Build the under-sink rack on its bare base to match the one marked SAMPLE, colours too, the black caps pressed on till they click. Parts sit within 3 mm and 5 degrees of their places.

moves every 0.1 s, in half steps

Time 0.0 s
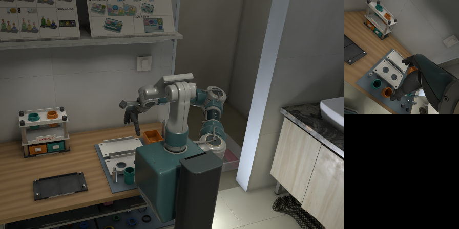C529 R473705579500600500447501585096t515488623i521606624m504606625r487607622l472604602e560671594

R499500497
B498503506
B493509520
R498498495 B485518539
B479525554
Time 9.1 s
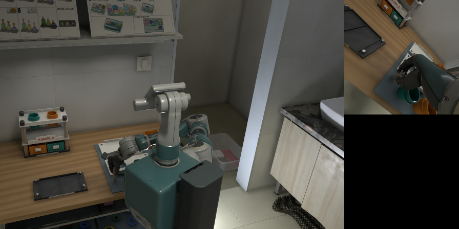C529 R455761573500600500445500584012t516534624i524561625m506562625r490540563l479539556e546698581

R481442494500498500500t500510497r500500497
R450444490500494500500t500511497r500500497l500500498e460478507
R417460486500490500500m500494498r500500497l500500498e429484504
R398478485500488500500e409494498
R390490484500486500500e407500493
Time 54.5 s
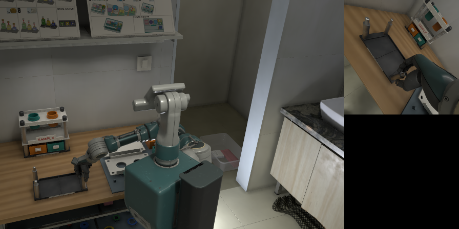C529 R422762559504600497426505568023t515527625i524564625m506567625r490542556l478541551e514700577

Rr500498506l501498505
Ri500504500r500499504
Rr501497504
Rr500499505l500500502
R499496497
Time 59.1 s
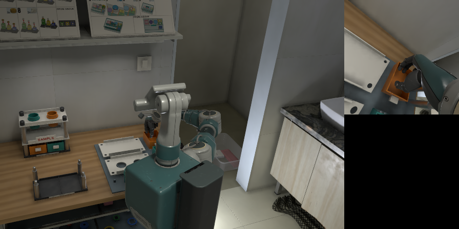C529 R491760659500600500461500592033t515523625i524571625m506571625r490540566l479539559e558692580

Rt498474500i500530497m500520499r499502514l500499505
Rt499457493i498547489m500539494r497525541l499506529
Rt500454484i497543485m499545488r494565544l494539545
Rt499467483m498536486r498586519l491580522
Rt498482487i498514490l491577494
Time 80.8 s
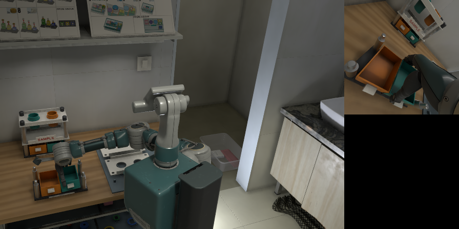C529 R397765562508600502461501592096t515484621i521609622m504609624r488609620l472603603e483702560

R501500498499500506500
R504502500498500510500e516500513
R506502501496500509500
R506502501
R504500500498500504500
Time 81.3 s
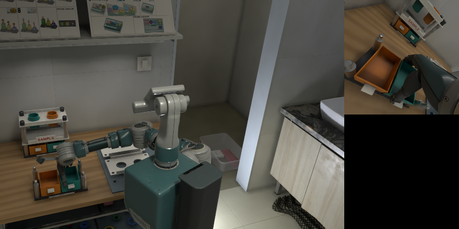C529 R398766563502600500461501592096t515484621i521609622m504609624r488609620l472603603e486702562

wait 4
Rt499513503i500488504r499498501
R501500498
hold
hold
Ri500487504r500497501
hold
R501500498t499510502i500490503m500493501
Rt500503501i500497501m500498501r500499500
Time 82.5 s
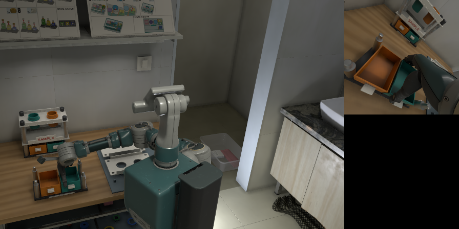C529 R398766563501600500461500592096t515484621i521610622m504609624r488609621l472603603e487703563

Rt500499500i500501500m500501500r500501500
Rt499499499i500501499m500501499r500502499l500502499
Rt499499499i500501499m500502499r500502499l500503498
Rt500498498i500502498m500502498r500503498l500503498
Rt500495497i500506496m500507495r500507495l500507495
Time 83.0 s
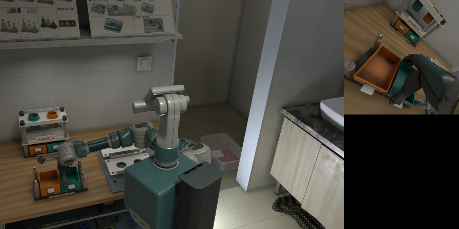C529 R398766563501600500461500592096t515480619i521613620m504612623r488613619l472606601e487703563

Rt502490493i500511492m500511492r500510493l500509493
Rt501487490i500513490m500514489r500512491l499512490
Rt499492493i500509493m500510492r500510492l499509492
Rl499508492
Rt499499499
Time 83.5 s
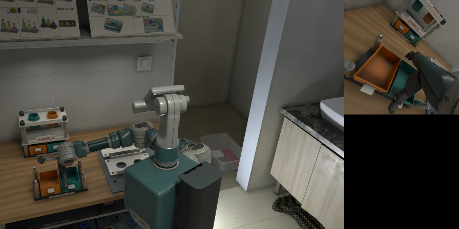C529 R398766563501600500461500592096t515468610i521627610m504627611r488627608l470621588e487703563

R500494496r500501499
R502472496
R504448502
R516434520
R530438541e531462530
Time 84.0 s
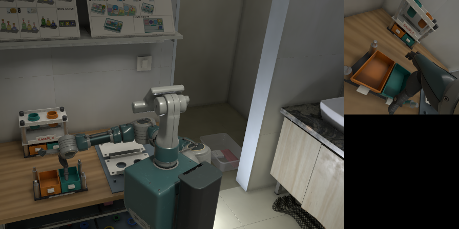C529 R400756565501600500461500592096t515466609i521627610m504627611r488628607l470623586e489699565

R548460566
R559488582
R565506588
R565510588e575502534
R563508588e568496529
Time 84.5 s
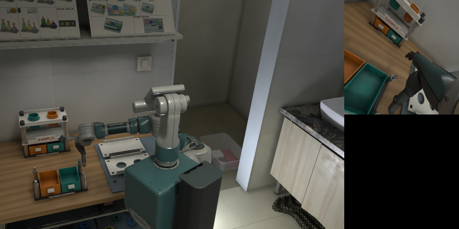C529 R416754587501600500461501592096t515466609i521627610m504627611r488628607l470623586e505696575

R563506588e570494525
R565508588
R565508588
R565508588
R564506590e559500510
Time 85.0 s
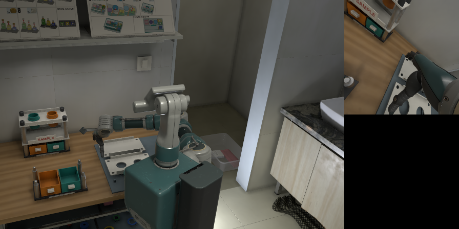C529 R432757611501600500461501592096t515466609i521627610m504627611r488628607l470623586e523696580

R564506590e549500508
R563508588501500503500e545498506
R563508588
R564508586
R558514579
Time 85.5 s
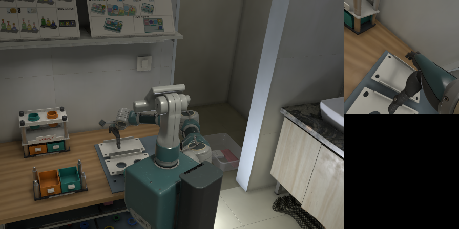C529 R448759634500600500461501592096t515466609i521627610m504627611r488628607l470623586e534695582

R550522567
R530528541
R513530516
R500518500
R500506496
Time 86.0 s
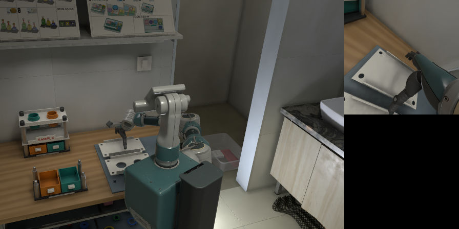C529 R454765642500600500461500592096t515466609i521627610m504627611r488628607l470623586e536699581

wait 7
R500498496
hold
hold
hold
R498514499500502500500
R495530502e479510498
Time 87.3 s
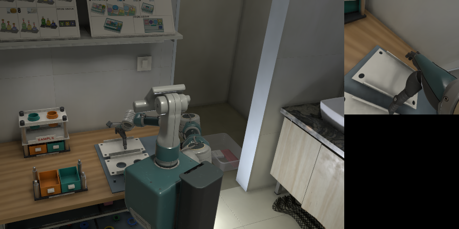C529 R454766642500600500461500592096t515466609i521627610m504627611r488628607l470623586e536699581

R496540500
R496534498
R502522496
hold
hold
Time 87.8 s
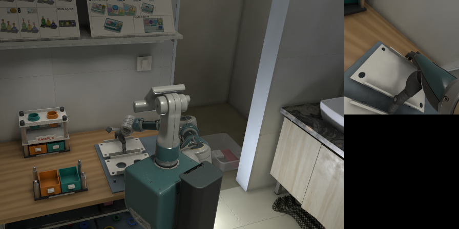C529 R453774642500600500462500592096t515466609i521627610m504627611r488628607l470623586e533702581

hold
Rt500506505i500496504m500495504r500496504l501495505
hold
Ri500495504m500496504r500495504l501496504
Ri500494505m500496504r500494504l501497503
Ri500498501m500495504r500495504
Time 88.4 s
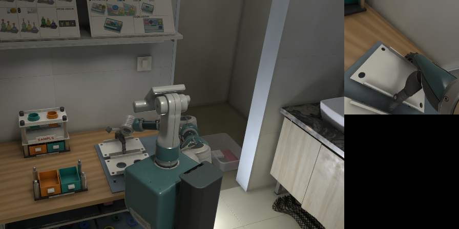C529 R453774642500600500462500592096t515472614i521622614m504622616r488622612l471617592e533702581

Rt500499500m500494504r500495504l500497503
Rt500496497m500494504r500495503l500496503
Rt500503502i500495503m500499500r500495503l500495504
Rt500515507i500490505m500498499r500497502
Rt500525511i500486506m500497499r500497501
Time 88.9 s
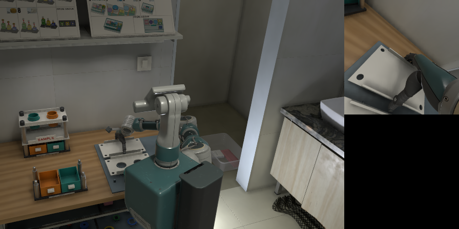C529 R453773642500600500462500592096t515471614i521617617m504617619r488617616l472611597e533702581

R501484498i500487505m500493501r500494502
R500458500t500523508i499485506m500490503l500498502
R497426497t500522507i499484506m500489503
R495400487t501524507i500486505m500492503r500497501l500497502
R481402468t501513502i500493502m500497502l500496502e504458506
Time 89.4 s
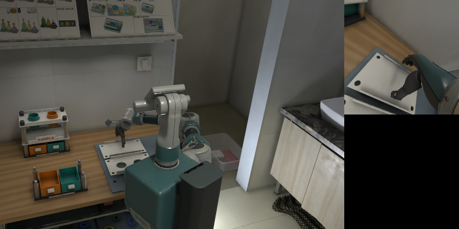C529 R453761642500600500462500592093t516496623i520602623m504607621r488611618l472609599e536697582

R461422444t500516502i500489505m500492505l500493504e488468503
R455456437t499482496i500487502m500503501r500499502l500496503e478480501
R471482461t499482498i501493501m500501502
Ri501500499m500497500r500497502
Rt500497500i500498499m500497501r500495502l500498501
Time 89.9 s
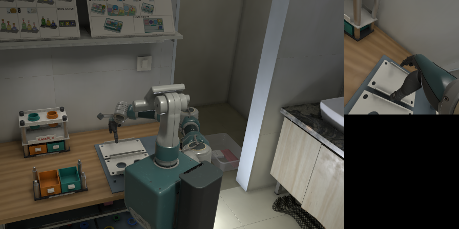C529 R445750632500600500462500592095t515488623i521590626m504605625r488610620l472603603e534691582

Rt500502501m500495500r500495502l500497502
Rt500503501i500496500m500494500r500496501
Rt500505501i500494500r500494500l501500500
Rt500509501m500494500l501497502
Rt500508501i500495500m500494500r500495500l500496502
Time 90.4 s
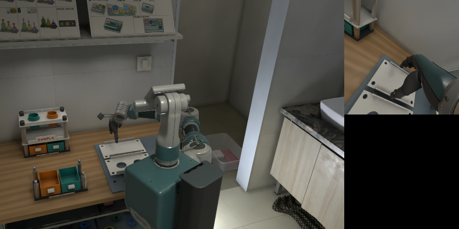C529 R445750632500600500462500592081t515493624i521582625m504596625r488601621l472600605e534691582

Rt500507500i500495500m500494500r500495500l500497501
Rt500505500i500495500m500495500r500494500l500498501
Rt500505500i500495500m500495500r500495500l500495502
Rt500506500i500495500m500495500r500495500l500495502
Rt500505500i500495500m500495500r500495500
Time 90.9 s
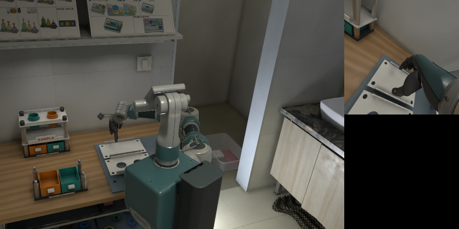C529 R445750632500600500462500592063t515503624i521575625m504587625r488593621l472592608e534691582

Rt500505500i500496500m500495500r500495500l500495501
Rt500505500i500496500m500495500r500495500l500495500
Rt500505500i500496500m500495500r500495500l500496500
Rt500505500i500496500m500495500r500495500l500496500
Rt500505500i500496500m500495500r500495500l500495500
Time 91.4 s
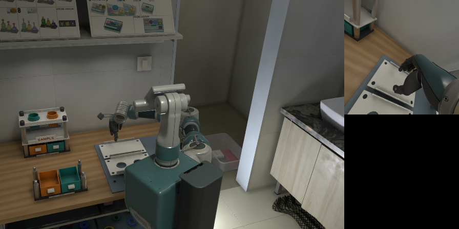C529 R445750632500600500462500592048t515511624i521568625m504579625r488585621l473584609e534691582

Rt500505500i500496500m500495500r500495500l500495500
Rt500505500i500496500m500496500r500495500l500496500
Rt500505500i500496500m500496500r500495500l500495500
Rt500505500i500496500m500496500r500495500l500495500
Rt500504500i500495500m500496500r500495500l500495500
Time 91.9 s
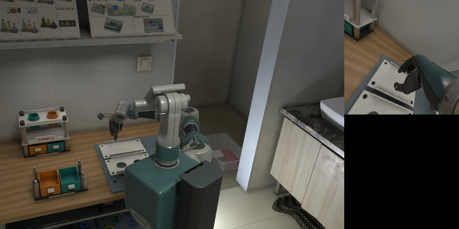C529 R445750632500600500462500592034t515518624i521562625m504572625r488577621l473576609e534691582

Rt500504500i500495500m500496500r500495500l500495500
Rt500505500i500495500m500496500r500495500l500495500
Rt500505500i500495500m500496500r500495500l500495500
Rt500505500i500495500m500496500r500495500l500495500
Rt500505500i500495500m500496500r500495500l500495500
